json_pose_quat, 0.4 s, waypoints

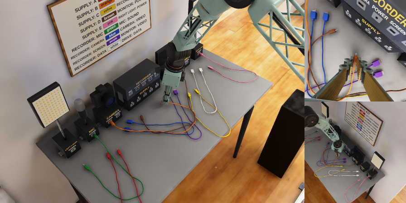R 911 -34 51, 15 10 -98, 54 -84 0, 11. Base. Camera 211 726 1168, 49 -46 -74, -72 -69 -4
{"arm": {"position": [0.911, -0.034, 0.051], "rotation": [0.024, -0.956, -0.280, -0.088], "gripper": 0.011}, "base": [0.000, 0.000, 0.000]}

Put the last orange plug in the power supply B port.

{"arm": {"position": [0.958, 0.031, 0.057], "rotation": [0.005, -0.994, -0.067, -0.087], "gripper": 0.000}}
